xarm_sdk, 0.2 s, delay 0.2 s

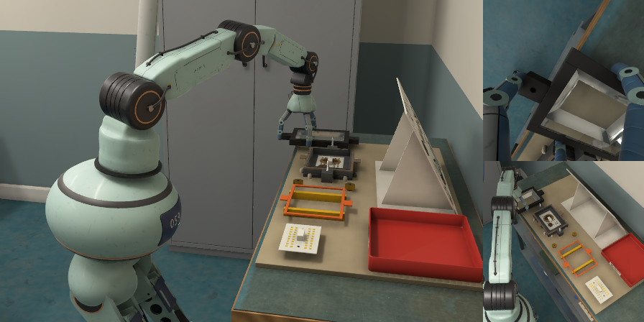R 324 597 37, 0 -1 -100, 100 0 0, 138, tips 0 -66 150, 75 36 143, -74 36 144. Base. Camera 509 -1284 617, -19 92 -33, 98 20 1
arm.set_servo_cartesian([324.4, 597.3, 37.1, -179.8, 0.5, 89.8])
arm.set_gripper_position(828)
arm.move_thumb(0.0, -66.4, 149.7)
arm.move_index(74.8, 35.9, 143.5)
arm.move_middle(-74.3, 35.6, 143.9)
base.move(0.0, 0.0, 0.0)

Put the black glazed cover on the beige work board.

arm.set_servo_cartesian([324.5, 597.4, 35.1, -180.1, 0.1, 89.8])
arm.set_gripper_position(780)
arm.move_thumb(0.0, -67.6, 149.7)
arm.move_index(75.9, 36.7, 143.5)
arm.move_middle(-75.5, 36.4, 143.8)
base.move(0.1, 0.0, 0.0)
